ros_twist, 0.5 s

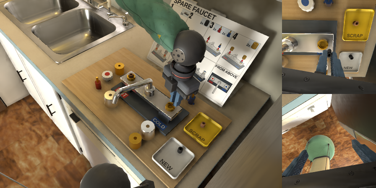R 468 -275 981, 0 0 -100, 0 -100 0, 110. L 788 -100 1051, 1 0 -100, 1 -100 0, 11. Base. Camera 451 -397 1575, 37 54 -75, 85 -53 3

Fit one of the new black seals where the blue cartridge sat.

right_twist: {linear: {x: -0.001, y: -0.002, z: 0.000}, angular: {x: 0.00, y: 0.00, z: 0.00}}
right_gripper: {position: 0.110}
left_twist: {linear: {x: 0.006, y: 0.030, z: -0.051}, angular: {x: 0.01, y: 0.01, z: 0.39}}
left_gripper: {position: 0.008}
cmd_vel: {linear: {x: 0.000, y: 0.000}, angular: {z: 0.000}}
